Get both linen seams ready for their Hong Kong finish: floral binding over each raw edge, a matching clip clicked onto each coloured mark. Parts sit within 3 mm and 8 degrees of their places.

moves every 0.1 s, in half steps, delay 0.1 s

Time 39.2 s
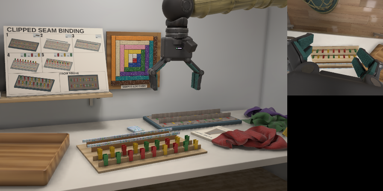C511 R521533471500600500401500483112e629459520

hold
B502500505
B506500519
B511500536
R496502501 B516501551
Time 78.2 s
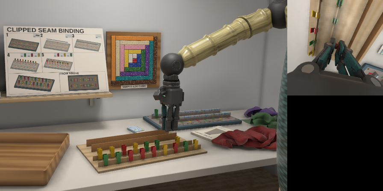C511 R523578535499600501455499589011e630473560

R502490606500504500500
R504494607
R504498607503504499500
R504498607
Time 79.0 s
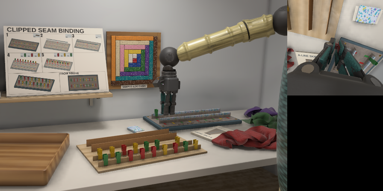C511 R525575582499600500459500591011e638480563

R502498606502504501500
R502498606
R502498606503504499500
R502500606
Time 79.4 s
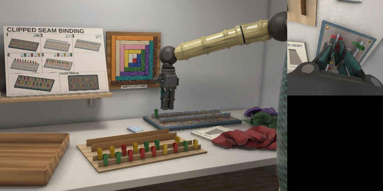C511 R526574605499600500462500592011e635485564

R500504599
R500510589
R499518559504502501500
R500520532
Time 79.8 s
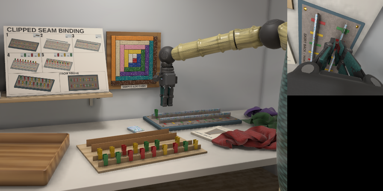C511 R526576626500600500463500593011e626494563

R499512510
R497502501
hold
hold
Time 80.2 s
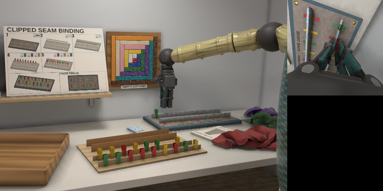C511 R526578628499600501464499593011e625496563

hold
hold
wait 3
R501512498
R501524498
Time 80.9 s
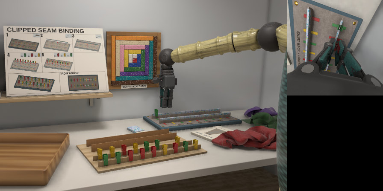C511 R526578628499600501463499593011e625496563

R501528498
R501524498
R501520498
R500518500
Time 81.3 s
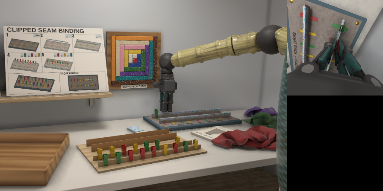C511 R526584628500600501463499593011e625498563

R500518500
R500518500
R500516500
R501516498
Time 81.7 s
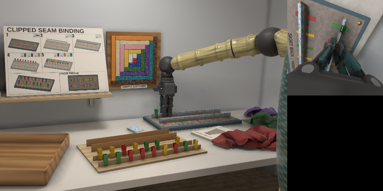C511 R526588628499600501463499593011e624501563

R499518497
R499522497
R501524498
hold
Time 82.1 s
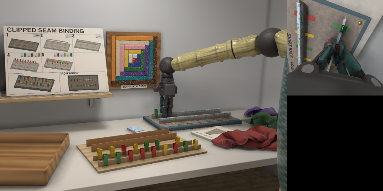C511 R526588628499600501464498593011e624501563

R497522497499498497500
hold
R499522497
hold
R499514497
R499508497
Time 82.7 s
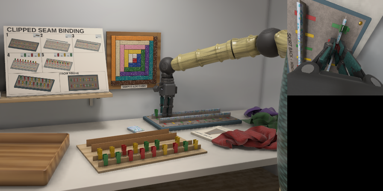C511 R526588628499600501463499593011e624502563

R499502497
R499498497501500498517
hold
R500498500500500500500
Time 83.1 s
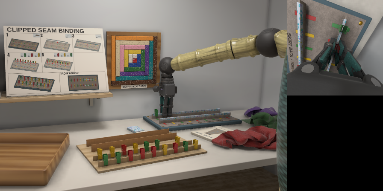C511 R526588628500600501463499593014e624501563

hold
R502498501
R501488498
R499476497
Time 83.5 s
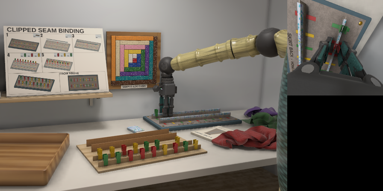C511 R526588628500600501463499593028e624501563

R498462499
R499456496
R499456477
R500464449
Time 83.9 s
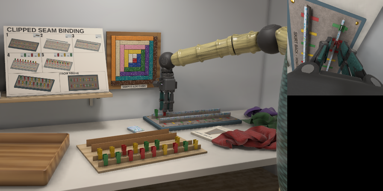C511 R526581627499600501463499593028e625497563

R503474421
R504486400500498500500
R503496391
R502500389498498499500
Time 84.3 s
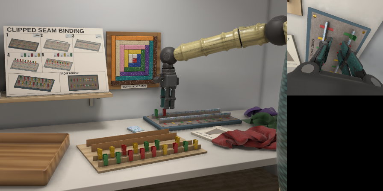C511 R527575612499600502463498593028e634488564

R502502389498496499500
R503502389
R503502391498498499500
R501504391496496499500
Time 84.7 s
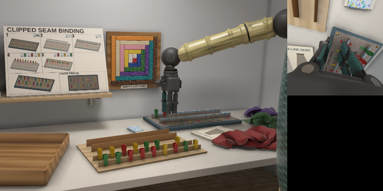C511 R527576588499600502461498592028e640482564

R502504389
R502502389498496499500
R503502389
R503502389498498499500
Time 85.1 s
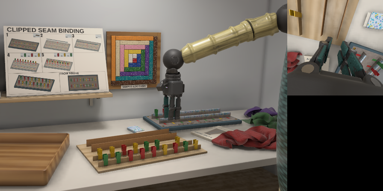C511 R528576564500600502458498591028e640477563

R502502389498496499500
R501502391
R501502391
R501504391498498499500
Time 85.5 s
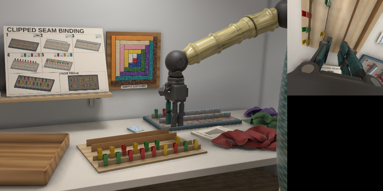C511 R528577538500600502456498590028e635471560

R500512399
R502520412
R501526441
R499526470
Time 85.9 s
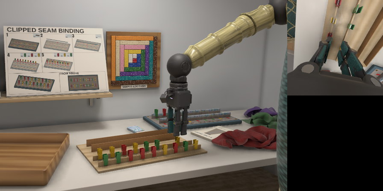C511 R529579519500600501455499589028e629469558

R499516489
R501506498
hold
hold
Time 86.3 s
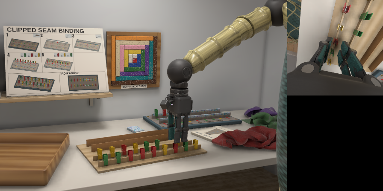C511 R529583515500600501455499589028e627471558

hold
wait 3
R502500501
hold
R500500500
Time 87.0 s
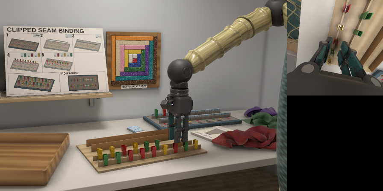C511 R529583515500600501455499589028e627471558

hold
R499504497
R501512498499498502500
R501522498
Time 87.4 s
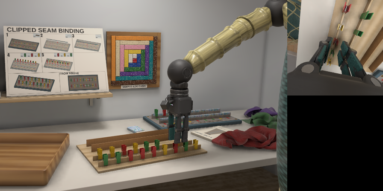C511 R529584515500600501455499589028e627471558

R500530500
R500532500
R500532500
R501526498
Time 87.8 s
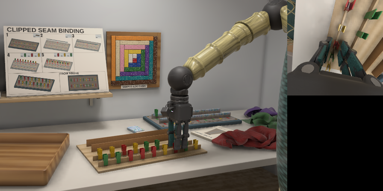C511 R529591515499600500454499589028e625476559

R501516498
R500506500500502500472
R500502500
R500500500500500500500
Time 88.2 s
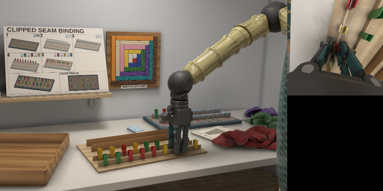C511 R529593515499600500455499589016e624477559

hold
R500494500
R500484500
R500470500
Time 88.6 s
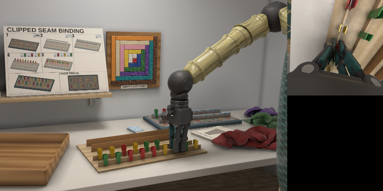C511 R529592515499600500455499589011e625476559

R498454499
R500442513e525478500
R502438539e537478502
R505450573e547484505
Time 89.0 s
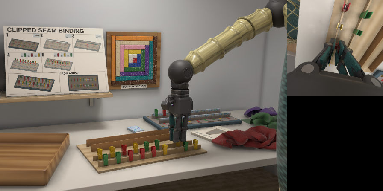C511 R529582517499600501455499589011e628472559

R507468604500502500500e552496509
R508484621e549512512
R507492629501504498500
R507496629
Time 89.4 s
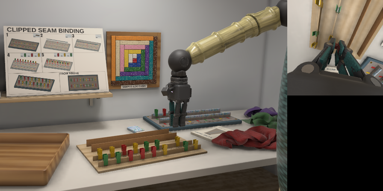C511 R531576540499600500456500590011e639471561

R508498627502504501500
R507500629
R507498629502504501500
R507500629
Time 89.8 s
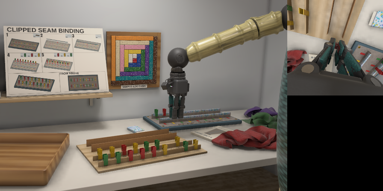C511 R532575568499600500458500591011e645476563

R507500629503504499500
R507498629
R507498629504504501500
R505498628504504501500
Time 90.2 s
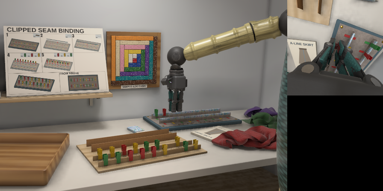C511 R534575596500600499461500592011e645481564

R505498628
R505502618503502499500
R505506603
R503514579
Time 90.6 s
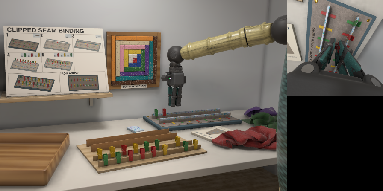C511 R536575623500600499463501593011e639489565

R501520547504500501500
R499518521
R498508506
hold
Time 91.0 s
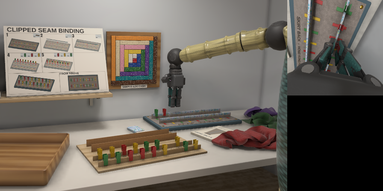C511 R537578632499600501463499593011e634494565

hold
hold
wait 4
R499510497
R501520498
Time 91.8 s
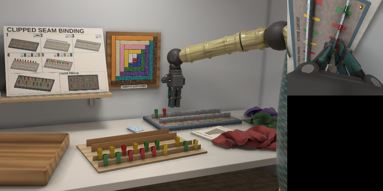C511 R536578632499600501463499593011e633494565

R501526498
R500524500
R498520499
R499516497
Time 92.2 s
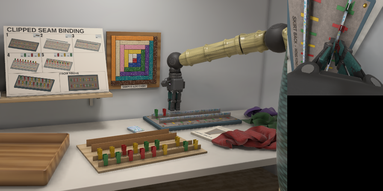C511 R536583632499600501463499593011e633497565

R501516498
R501518498
R500518500
R500518500
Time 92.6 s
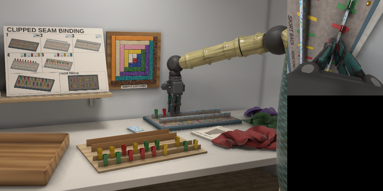C511 R536587632499600501463499593011e633499565

R498518499
R499522497
hold
hold
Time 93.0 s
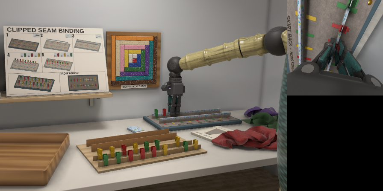C511 R537588632499600501463498593011e632500565

R498514499
R498508499
R498502499
R500500500501500498517
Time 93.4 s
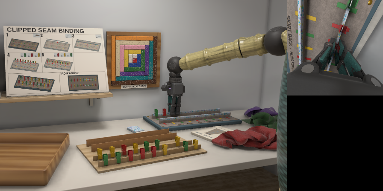C511 R537588632499600501463499593011e632500565

R498498499
hold
hold
R503496499
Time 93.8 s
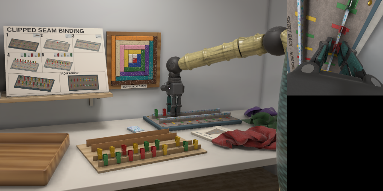C511 R536588632500600501463499593028e632500565

R501488498
R500476500
R498464499
R499458496
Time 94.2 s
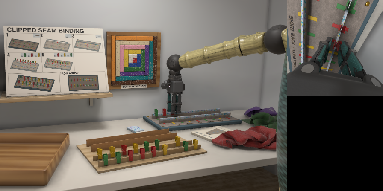C511 R536584632500600501463499593028e632498565

R498458474
R498464449
R497478421
R496488404498498499500
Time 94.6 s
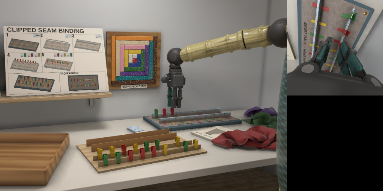C511 R536576624500600502463498593028e636492565

R496498393
R497500391498498499500
R495502389497496501500
R495500391497496501500
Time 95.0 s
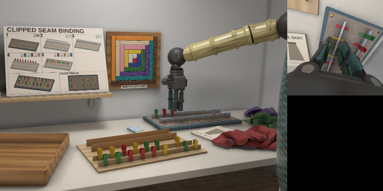C511 R535576601500600502461499592028e644484565

R494502392498496499500
R494502392498496499500
R495502391498496499500
R497502391498496499500
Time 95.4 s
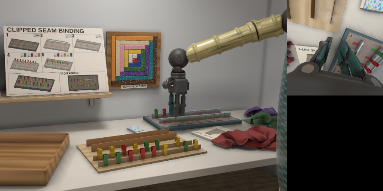C511 R534576578499600501459499591028e647479564

R495502391498496499500
R495504391
R495504391498498499500
R495504395500496500500
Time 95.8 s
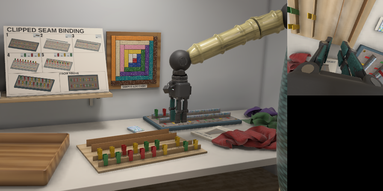C511 R533577552500600501456499590028e644473562

R495510401
R495520414
R498526442
R499526470
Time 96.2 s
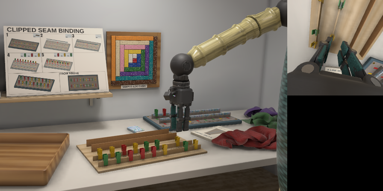C511 R532580535500600502455498589028e639471561

R499516489
hold
hold
R500506500
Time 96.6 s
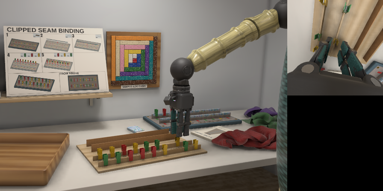C511 R532583533500600501455499589028e637473561

R500516500497500501500
R498528499
R500532500
R501534498
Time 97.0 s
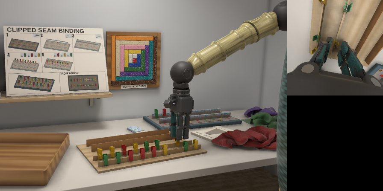C511 R532587533499600500455500589028e636475561

R501530498
R500522500
R500512500
hold
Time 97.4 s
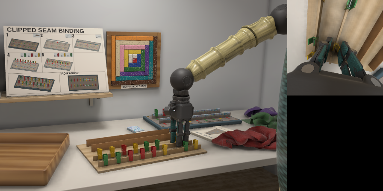C511 R532593533499600500455500589028e635479562

hold
R498500499500500500472
hold
hold
